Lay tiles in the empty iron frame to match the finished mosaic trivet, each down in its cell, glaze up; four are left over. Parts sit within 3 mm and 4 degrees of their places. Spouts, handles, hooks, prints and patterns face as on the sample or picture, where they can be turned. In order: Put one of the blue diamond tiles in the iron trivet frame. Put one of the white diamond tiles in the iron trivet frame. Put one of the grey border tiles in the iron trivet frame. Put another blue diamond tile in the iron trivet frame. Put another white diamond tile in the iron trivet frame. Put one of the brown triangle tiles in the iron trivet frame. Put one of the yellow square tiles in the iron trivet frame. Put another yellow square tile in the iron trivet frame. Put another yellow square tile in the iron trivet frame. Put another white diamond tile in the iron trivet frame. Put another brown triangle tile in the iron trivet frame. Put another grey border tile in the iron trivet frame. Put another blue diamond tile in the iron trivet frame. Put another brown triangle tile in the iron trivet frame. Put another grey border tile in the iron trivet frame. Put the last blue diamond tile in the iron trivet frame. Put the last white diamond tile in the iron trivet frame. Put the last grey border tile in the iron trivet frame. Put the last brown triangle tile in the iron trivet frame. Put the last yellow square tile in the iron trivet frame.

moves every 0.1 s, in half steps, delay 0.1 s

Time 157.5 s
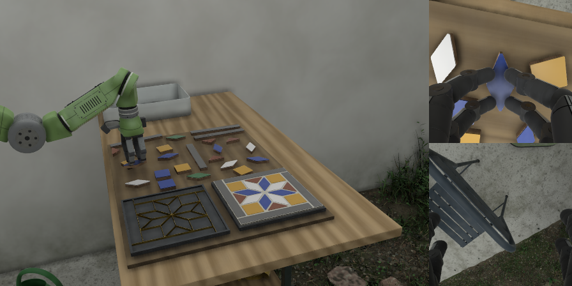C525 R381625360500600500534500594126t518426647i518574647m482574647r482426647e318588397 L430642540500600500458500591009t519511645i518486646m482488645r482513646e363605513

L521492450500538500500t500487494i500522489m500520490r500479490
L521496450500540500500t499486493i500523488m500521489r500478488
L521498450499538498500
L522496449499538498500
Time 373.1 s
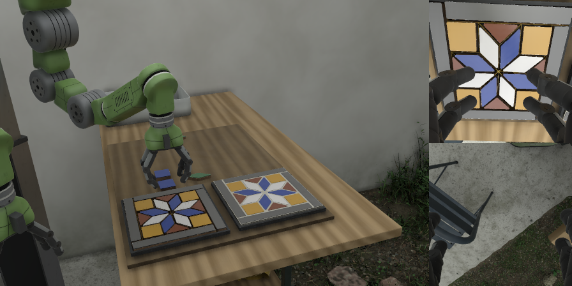C525 R407625393500600500549500587126t518426647i518574647m482574647r482426647e352590440 L465628480500600500595500531056t519536646i518464647m482464646r482536646e407592523

hold
hold
hold
hold
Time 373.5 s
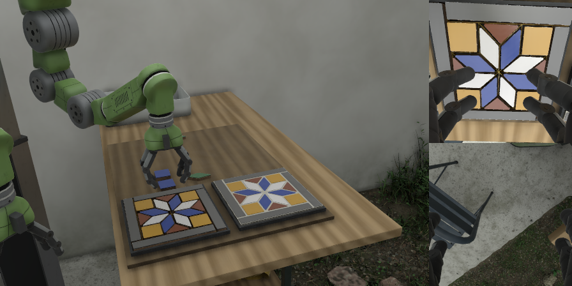C525 R407625393500600500549500587126t518426647i518574647m482574647r482426647e352590440 L465628480500600500595500531056t519536646i518464647m482464646r482536646e406592523

done
